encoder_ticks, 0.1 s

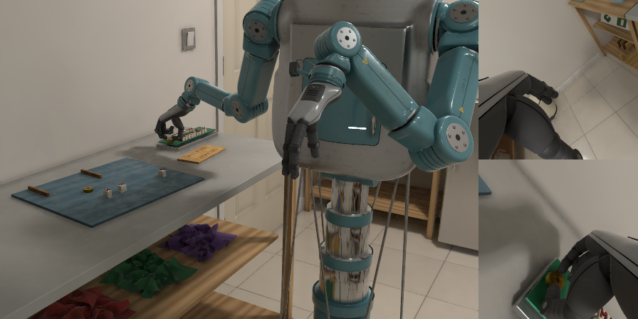R joints -20 17 114 73 34 -66 -32, -164 -714 878, 0 0 -100, 13 -99 0, 10, tips 17 29 106, 18 64 107, 6 43 72. L joints 47 6 -41 113 10 -115 44, 468 56 1106, 0 0 -100, -100 0 0, 96, tips 15 12 123, 21 -106 124, 4 -106 125. Torso joints 415. Base. Camera 1332 414 1406, -83 -47 -31, -49 87 0
1818,2244,3344,2878,2430,1302,1689,10,17,29,106,18,64,107,6,43,72,2585,2115,1584,3339,2160,743,2554,96,15,12,123,21,-106,124,4,-106,125,415,0,0,2048

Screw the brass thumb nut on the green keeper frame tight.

1952,2245,3354,2970,2099,1314,2033,0,18,37,103,19,57,105,6,43,69,2584,2114,1583,3338,2159,744,2554,96,15,12,123,21,-106,124,4,-106,125,416,0,0,2048
